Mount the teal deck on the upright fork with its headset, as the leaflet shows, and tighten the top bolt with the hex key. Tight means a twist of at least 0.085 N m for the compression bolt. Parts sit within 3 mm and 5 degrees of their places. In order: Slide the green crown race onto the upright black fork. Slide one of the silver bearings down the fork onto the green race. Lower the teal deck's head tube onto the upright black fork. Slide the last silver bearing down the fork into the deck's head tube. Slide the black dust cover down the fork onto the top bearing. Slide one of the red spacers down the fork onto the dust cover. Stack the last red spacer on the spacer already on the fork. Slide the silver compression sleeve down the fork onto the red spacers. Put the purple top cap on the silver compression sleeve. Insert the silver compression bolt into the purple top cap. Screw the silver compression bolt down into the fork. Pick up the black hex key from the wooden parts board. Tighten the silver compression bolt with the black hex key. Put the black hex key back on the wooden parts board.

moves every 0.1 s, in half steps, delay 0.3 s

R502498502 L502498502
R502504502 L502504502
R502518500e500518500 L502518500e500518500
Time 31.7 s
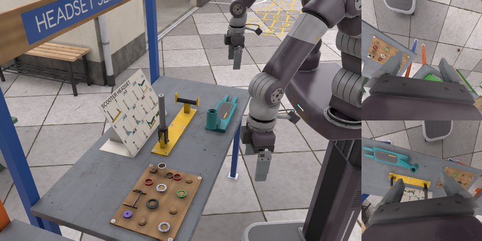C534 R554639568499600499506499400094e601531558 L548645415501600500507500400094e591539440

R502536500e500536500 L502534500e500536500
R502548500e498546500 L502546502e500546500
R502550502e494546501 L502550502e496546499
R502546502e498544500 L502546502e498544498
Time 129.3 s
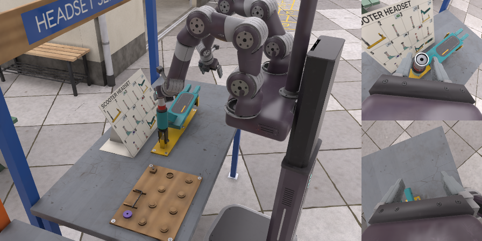C534 R541699667526585546587501451094e554590618 L476678570472564571593500537049e517577514

L514504395484498498500
L495528391465498495500
L478548396454498489500
L466556400451496485500
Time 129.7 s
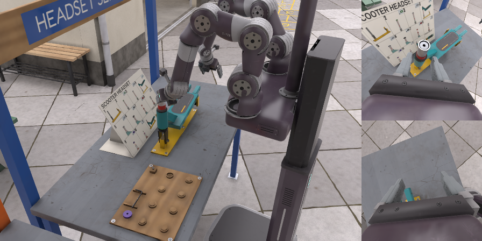C534 R541699667526585546587501450094e553589618 L481675554472565570593500537049e520571505

L462562401453496483500
L462560399457498482500
L464560400461498482500
L465558402465500481500
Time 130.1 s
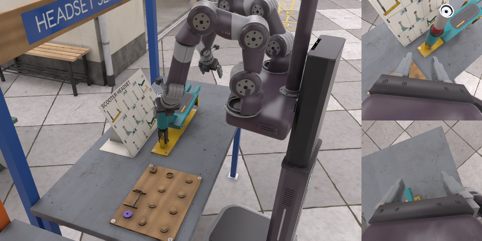C534 R541699667526585546587501451094e553589618 L476685533477585547593504538049e511571502

L465554406469500483500
L466552410471502484500
L466552414476502488500
L466552414478504489500
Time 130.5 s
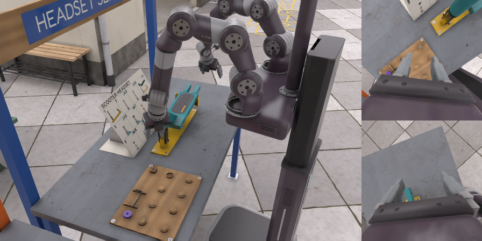C534 R541699667526585546587501451094e553589618 L469697513490597523593501537049e493575497

L464552412480504491500
L464554410481506493503
L462554409487508496500
L462554409494508499500
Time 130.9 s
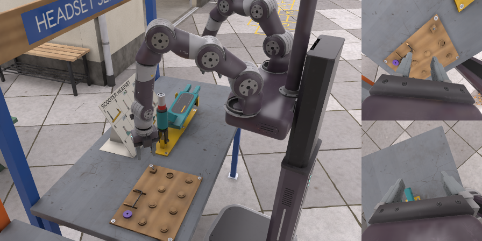C534 R541699666526585546587501451094e553589618 L462708496501600508594497534049e481585491

L460554411496510503500
L460554411497512507500
L463556421497510507500
L470560436497510507500
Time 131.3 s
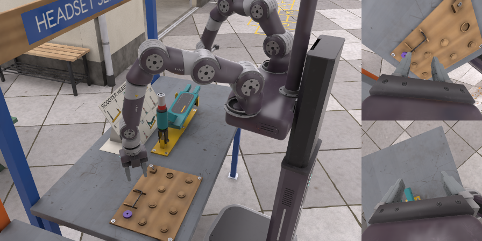C534 R541699666526585546587501451094e553589618 L454719477504600502595495529052e477599480

L481556458
L491546479
L499532494
L502520500
